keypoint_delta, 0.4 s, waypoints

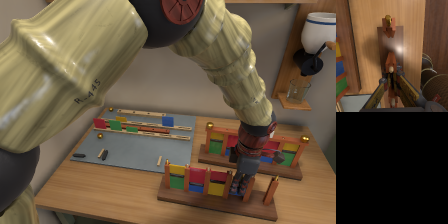R 213 591 412, -2 100 0, -21 0 -98, 4. Base. Camera 1490, -1 57 82, 100 2 0

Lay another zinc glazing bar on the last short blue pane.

R499521500499500495501501504 B500500500
